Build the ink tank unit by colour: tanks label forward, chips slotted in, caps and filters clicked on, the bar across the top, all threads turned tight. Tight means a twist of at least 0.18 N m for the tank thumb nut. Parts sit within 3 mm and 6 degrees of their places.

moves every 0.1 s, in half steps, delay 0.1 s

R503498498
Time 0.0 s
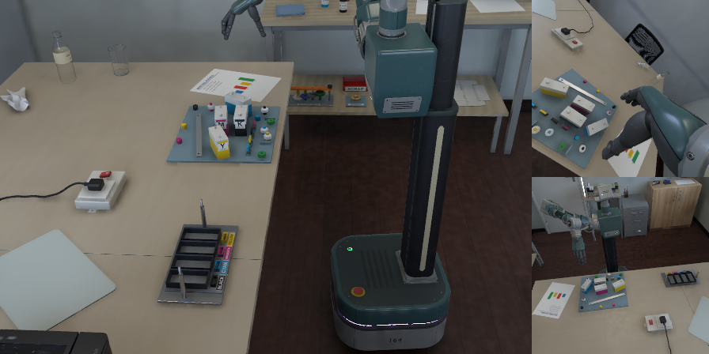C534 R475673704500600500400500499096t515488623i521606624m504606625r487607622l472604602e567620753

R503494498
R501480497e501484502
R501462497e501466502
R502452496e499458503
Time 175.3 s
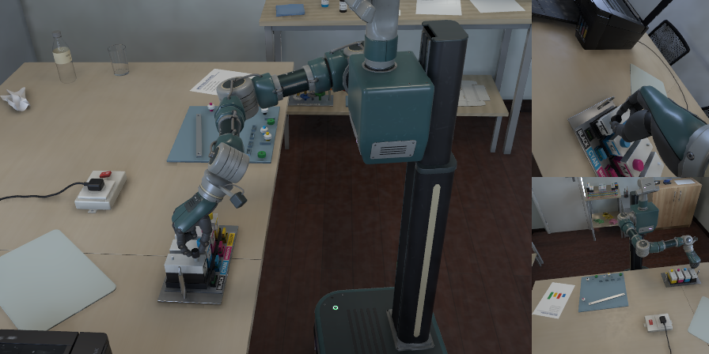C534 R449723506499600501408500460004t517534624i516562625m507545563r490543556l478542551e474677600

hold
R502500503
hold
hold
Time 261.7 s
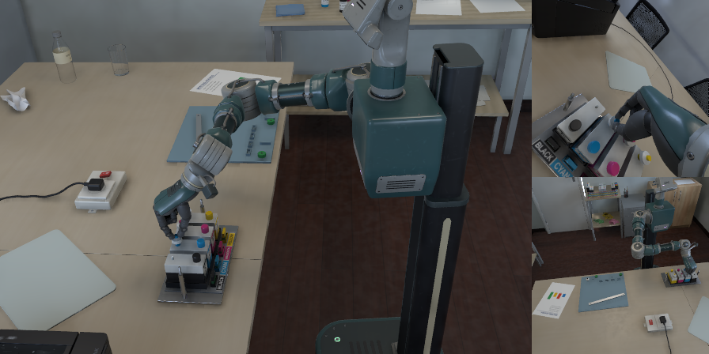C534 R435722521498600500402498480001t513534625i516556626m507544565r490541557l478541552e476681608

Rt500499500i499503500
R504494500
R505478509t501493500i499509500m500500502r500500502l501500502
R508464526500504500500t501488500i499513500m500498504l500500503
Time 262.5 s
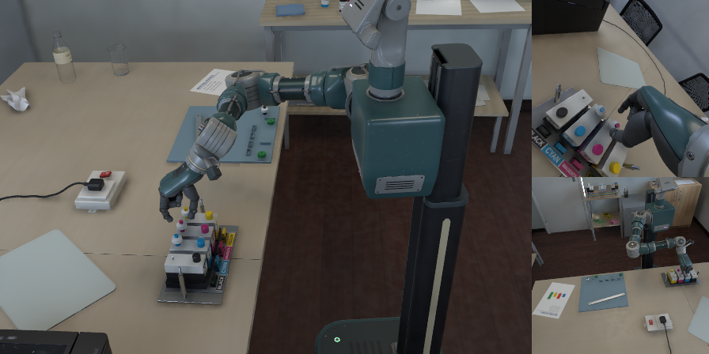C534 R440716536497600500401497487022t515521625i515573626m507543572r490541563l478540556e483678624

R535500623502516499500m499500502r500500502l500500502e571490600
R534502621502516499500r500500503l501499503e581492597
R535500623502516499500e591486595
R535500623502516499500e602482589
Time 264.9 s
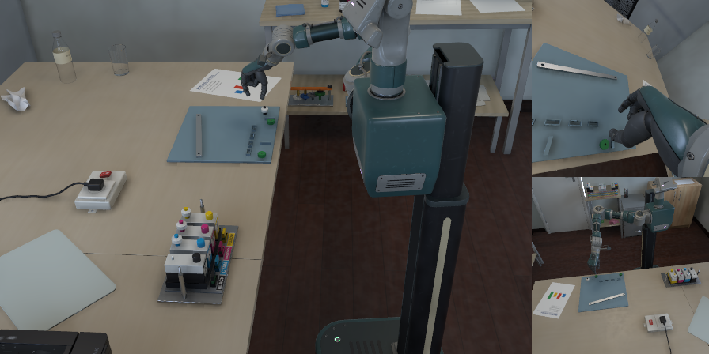C534 R483720695501600501415500553022t515521625i515573626m506543574r490540566l479539560e582654662

R521564580500510500500
R517574555502508499500
R508566526
R502548508
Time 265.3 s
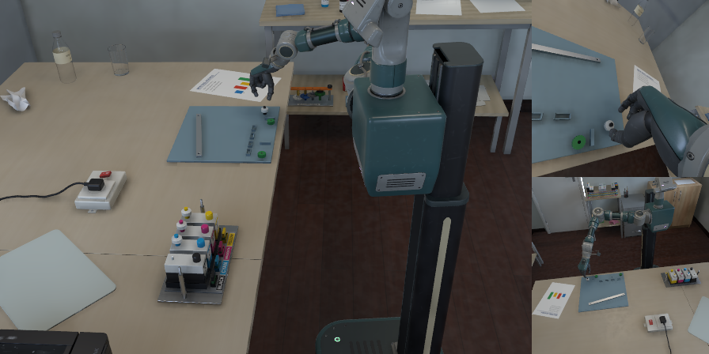C534 R487732710501600501419501558022t515521625i515573626m506543574r490540566l479539560e578655663

R502524499
hold
hold
hold
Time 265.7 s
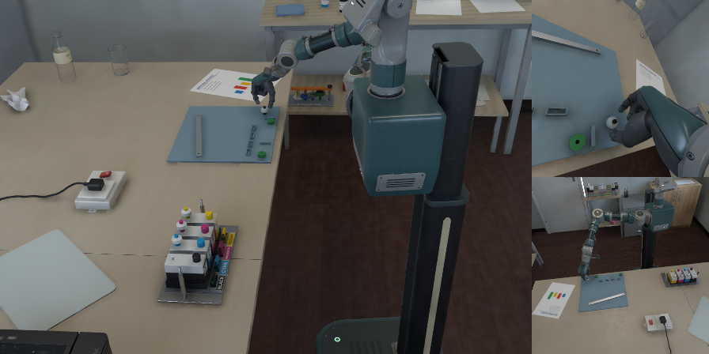C534 R488739711501600501419500559022t515521625i515573626m506543574r490540566l479539560e576656664

hold
hold
R498500497
R497500495
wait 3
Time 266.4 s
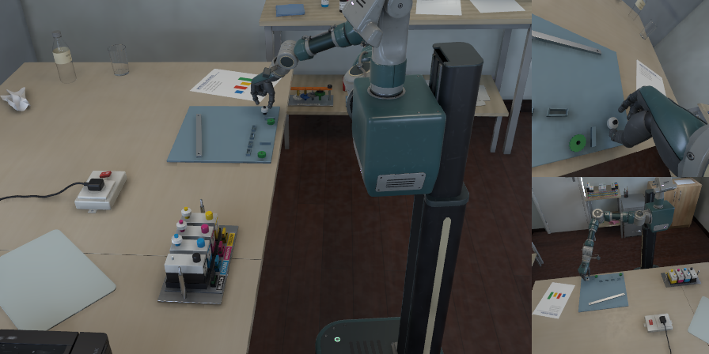C534 R487739711501600501419500559022t515521625i515573626m506543574r490540566l479539560e576656664

R503506498500502500500
R505514497
R505520497
R503520498t500504500i500495500
R501514497t500506500i500493500
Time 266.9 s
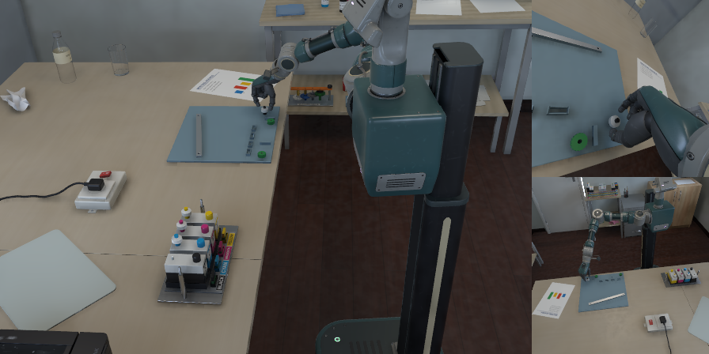C534 R488741711501600501420500559022t515521625i515573626m506543574r490540566l479539560e575656664

R499508498i500492500
Rt500505500i500492500
Rt500505500i501492500
Rt500502500i501494499
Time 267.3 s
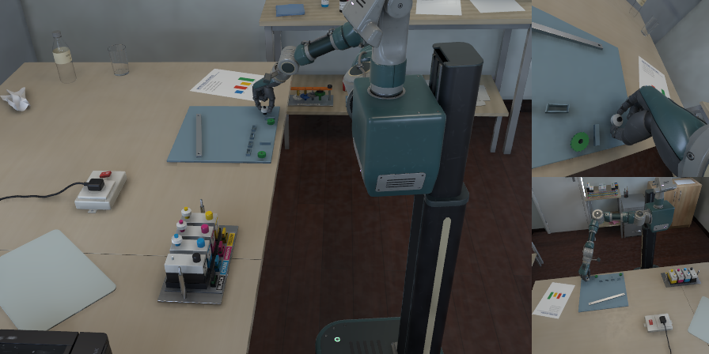C534 R488744711501600501420500559012t515527625i515565626m506543574r490540566l479539560e574657664

Rt500505498i501492497r500500499l500500499
Rt501511497i502488496m500500497r500500497l500500498
R501494495t502517495i502486495l501500497
R500474493m500500497r500500497
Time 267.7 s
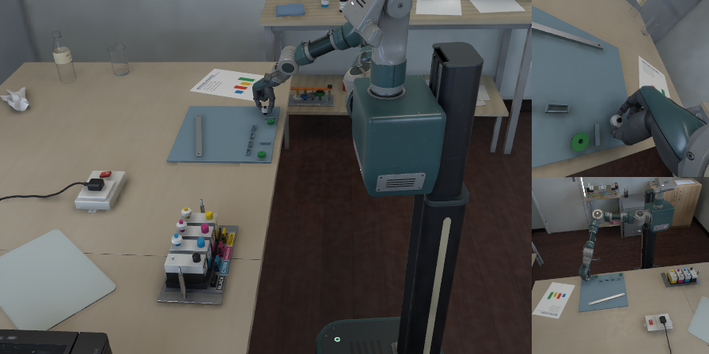C534 R488744711501600501420500559011t515526624i516562626m506543573r491540565l479539559e574657664

R499448489i502486496m500500497r499500497l501501497
R492418470501498502500m500500497
R485400442500496500500m500500497r500500497l500500498e537490488
R479408411500494500500i502485495m500500497l500500498
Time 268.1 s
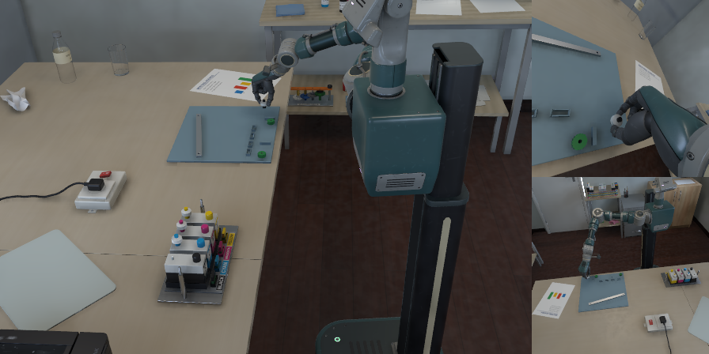C534 R487734709501600502419500559010t515528624i516563626m506544569r490540561l479540555e578655663

R473430389498490501500m500500497r500501497l500500498
R470454374498490501500
R467468369499490498500t501514496m500500497r500501498l500501498
R465480366499490498500e482510508
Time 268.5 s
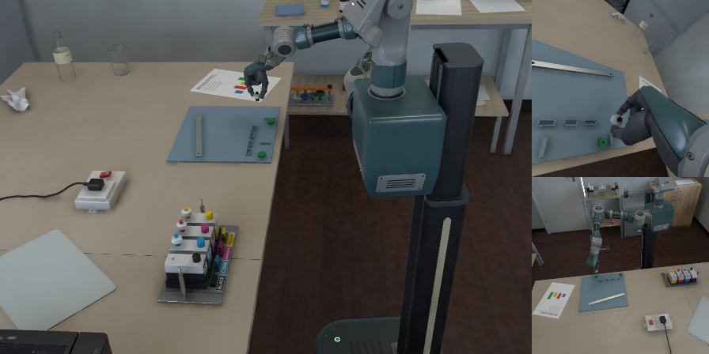C534 R481718684500600502416499554010t515528624i515562626m506544565r490541558l479540553e583652661

R467488365500490500500m500501498r500501498e472516511
R467492365498490501500e460516514
R467494365497490499500t502515496r499501499l500501499e443520517
R467494365499490498500
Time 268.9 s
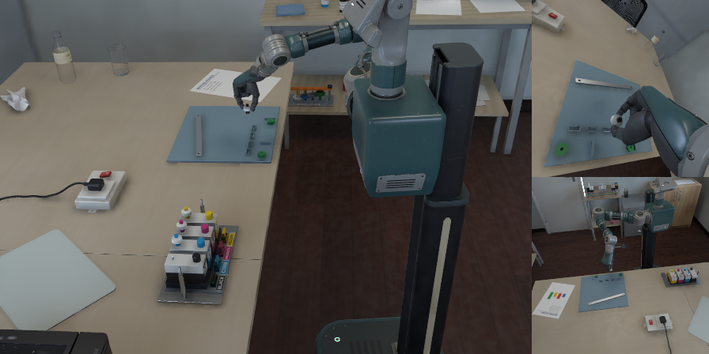C534 R474715660500600502413499549011t515528624i515562626m506544563r490542556l478541551e577655663

R467494365500488500500
R467494365500488500500
R467494365500490500500
R467494365500490500500
